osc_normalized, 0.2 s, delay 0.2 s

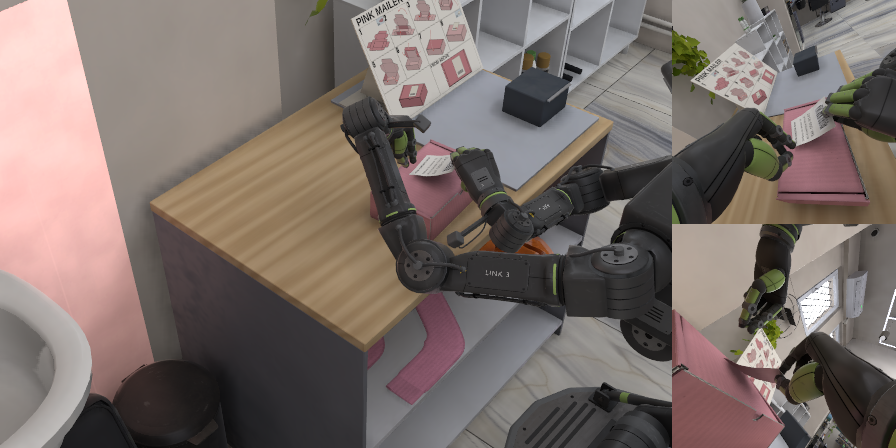R 497 37 125, 73 -55 -42, 50 0 87, 0, tips 16 39 121, 18 49 121, 6 44 68, -9 40 60, -21 39 55. L 566 114 141, -12 -20 -97, -43 89 -13, 0, tips 15 -38 121, 25 -53 126, 5 -51 126, -10 -41 66, -21 -39 59. Base. Camera -291 1198 1175, 53 -54 -66, -72 -69 -1

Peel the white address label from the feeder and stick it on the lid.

[0.001, 0.002, -0.011, 0.000, 0.000, 0.000, 1.00, -0.008, -0.061, 0.027, -0.012, 0.054, 0.029, 0.000, 0.001, -0.011, 0.001, 0.003, -0.007, -0.002, 0.006, -0.007, 0.000, 0.000, 0.000, 0.000, 0.000, 0.000, 0.96, 0.003, -0.004, -0.001, -0.007, 0.015, -0.005, 0.000, 0.007, -0.005, 0.000, 0.000, 0.000, 0.000, 0.000, 0.000, 0.000, 0.000, 0.000]
